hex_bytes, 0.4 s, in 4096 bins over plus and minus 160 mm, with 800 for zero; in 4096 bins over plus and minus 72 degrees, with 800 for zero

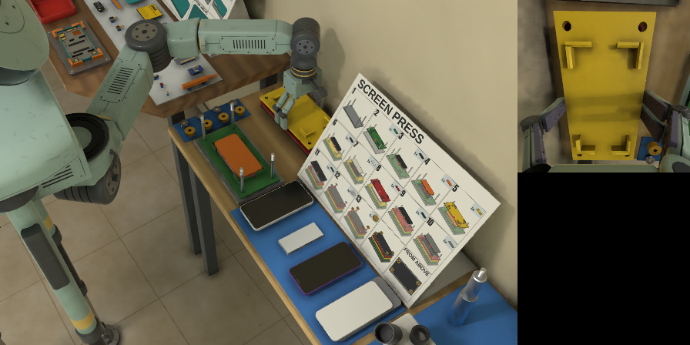R 102 1061 1079, 0 100 0, -84 0 -55, 110. Camera 1099, -1 77 64, 100 1 0

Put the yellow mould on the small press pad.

80B8357188008008002F1
